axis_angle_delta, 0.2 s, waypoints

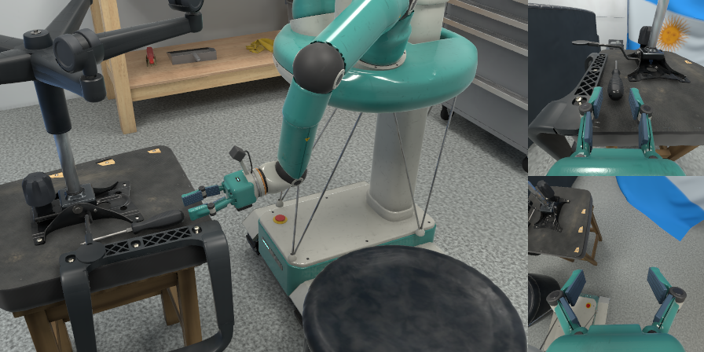R 458 -298 907, 65 12 -75, 19 -98 1, 96. L 575 278 615, 99 -3 -14, -3 -100 0, 44. Camera 794 1208 1284, -32 -78 -53, -92 39 -1

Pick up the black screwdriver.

right position: 0.0 0.0 0.0
left position: 1.9 0.0 -1.3; rotation: -0.06 -0.99 -0.14 3.8
